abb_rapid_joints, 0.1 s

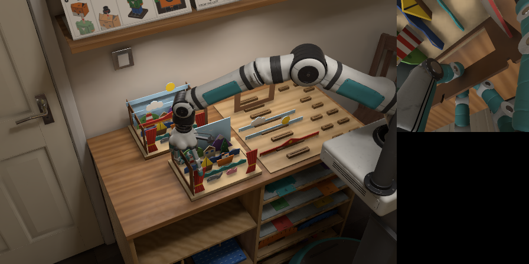R joints -57 57 63 0 57 -30, 447 592 150, 4 5 -100, 5 100 5, 7, tips 0 -11 146, 90 -29 145, 8 9 148, -8 10 147, -90 -29 145. Torso joints 743. Base. Camera -556 977 1213, 69 -31 -66, -44 -90 -3
MoveAbsJ [-56.9,57.0,62.6,-0.4,56.5,-30.0], vmax, fine, tool0;
g_MoveTo 7.5;
Set_thumb [0.0,-11.1,146.3];
Set_index [89.5,-29.3,145.1];
Set_middle [7.7,8.6,147.5];
Set_ring [-8.1,9.6,146.7];
Set_little [-89.5,-29.4,144.7];
Set_torso [742.7];
Set_base [0.0,0.0,0.0];

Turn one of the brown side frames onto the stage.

g_MoveTo 21.7;
Set_thumb [0.0,-18.1,146.3];
Set_index [105.5,-34.4,135.1];
Set_middle [10.7,14.7,146.5];
Set_ring [-11.6,15.1,146.4];
Set_little [-102.5,-33.4,136.7];
Set_base [0.0,-0.1,0.0];
